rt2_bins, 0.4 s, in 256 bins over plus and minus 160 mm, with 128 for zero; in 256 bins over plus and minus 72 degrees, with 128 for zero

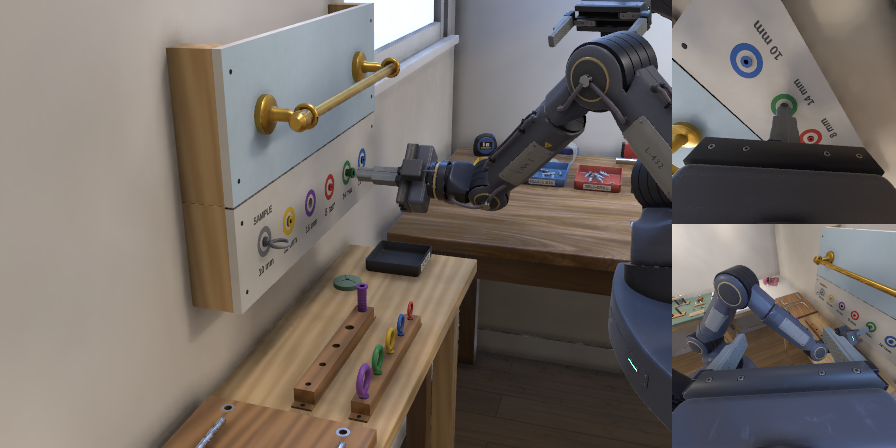R 223 -210 458, 53 77 -35, 82 -58 -2, 110. L 589 -215 230, 96 -27 -1, 18 65 -74, 0. Camera 519 1079 638, 9 -93 -36, -100 -9 -3

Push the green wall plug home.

0 128 128 128 128 128 128 0 135 126 128 128 128 128 255
